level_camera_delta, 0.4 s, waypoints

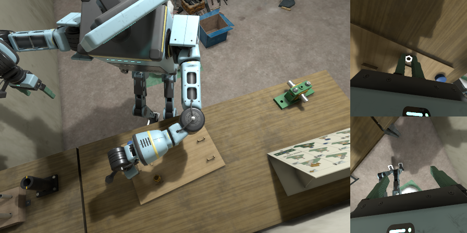R -648 726 461, 0 100 0, -99 0 16, 110. L -268 947 173, 0 100 0, -58 0 82, 16. Base. Camera 973, -7 91 42, 100 8 0

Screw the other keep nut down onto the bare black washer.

L506445502500496500493 B500500500
